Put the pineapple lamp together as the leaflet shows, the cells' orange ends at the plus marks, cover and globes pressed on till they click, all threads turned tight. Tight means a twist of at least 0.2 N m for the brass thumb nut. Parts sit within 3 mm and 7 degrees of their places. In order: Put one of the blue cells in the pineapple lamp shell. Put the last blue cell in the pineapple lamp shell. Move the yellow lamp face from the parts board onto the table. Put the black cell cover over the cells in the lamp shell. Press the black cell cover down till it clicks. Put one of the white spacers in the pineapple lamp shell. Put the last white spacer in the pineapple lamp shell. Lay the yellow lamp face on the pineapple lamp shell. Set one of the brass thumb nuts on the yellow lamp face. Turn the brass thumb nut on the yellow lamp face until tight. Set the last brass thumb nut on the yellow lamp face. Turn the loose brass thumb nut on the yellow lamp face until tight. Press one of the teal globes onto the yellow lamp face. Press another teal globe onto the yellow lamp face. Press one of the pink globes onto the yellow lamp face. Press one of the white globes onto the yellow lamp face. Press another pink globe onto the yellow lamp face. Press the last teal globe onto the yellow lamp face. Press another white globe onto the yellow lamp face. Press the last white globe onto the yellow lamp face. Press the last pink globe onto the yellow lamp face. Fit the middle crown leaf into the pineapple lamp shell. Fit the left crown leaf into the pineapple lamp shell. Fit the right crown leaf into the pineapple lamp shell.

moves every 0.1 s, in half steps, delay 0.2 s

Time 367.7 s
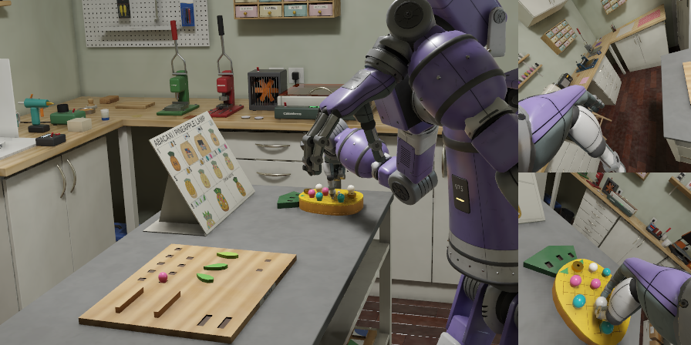C515 R546660793501600501517499598007t516531624i516561625m506545563r490543556e589632712 L528570531500600500593500537096t515512623i521394624m504394625r487393622e592573504

R500508500
R500506500
hold
hold
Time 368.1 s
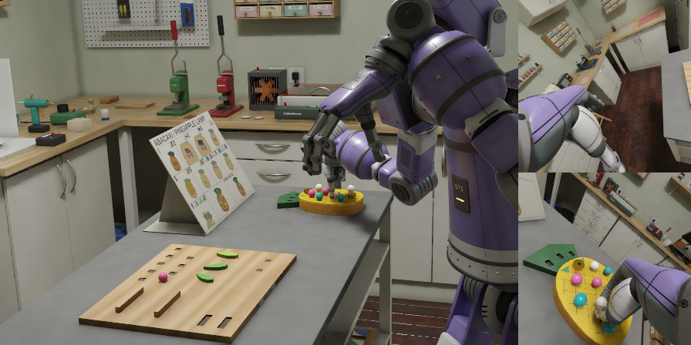C515 R546661793501600501517499598007t516531624i516561625m506545563r490543556e589632712 L528570531500600500593500537096t515512623i521394624m504394625r487393622e592573504

Rt502521493i503479492m500500501r500500501
R500504500t504533486i506468485
Rt504534484i506467483
R500506500t504535484i507466483m500500499
